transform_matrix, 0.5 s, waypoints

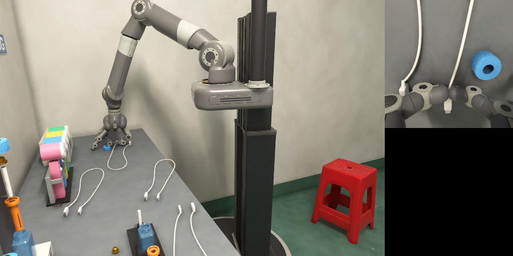R 552 -212 10, 9 -16 -98, 99 15 6, 0, tips 0 -11 157, 30 111 168, 0 8 160, -30 109 169. Base. Camera 234 1105 462, -6 -96 -28, -100 7 -4
matrix: -0.133 0.987 0.087 0.552 0.976 0.146 -0.160 -0.212 -0.171 0.064 -0.983 0.010; gripper: 0.000; thumb: 0.000 -0.011 0.157; index: 0.030 0.111 0.168; middle: 0.000 0.008 0.160; ring: -0.030 0.109 0.169
base: 0.000 0.000 0.000

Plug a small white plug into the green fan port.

matrix: -0.133 0.987 0.087 0.552 0.976 0.146 -0.162 -0.212 -0.172 0.063 -0.983 0.026; thumb: 0.000 -0.004 0.153; index: 0.030 0.097 0.175; middle: 0.000 -0.005 0.153; ring: -0.030 0.097 0.176
